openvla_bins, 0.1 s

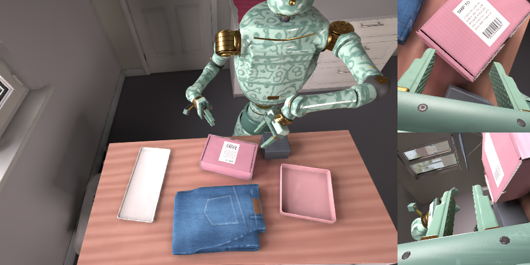R 65 -53 1125, 46 73 -51, 7 54 84, 24. L 267 24 989, -48 60 64, -21 -78 58, 70. Base. Camera 1038, -9 -58 -81

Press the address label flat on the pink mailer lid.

done
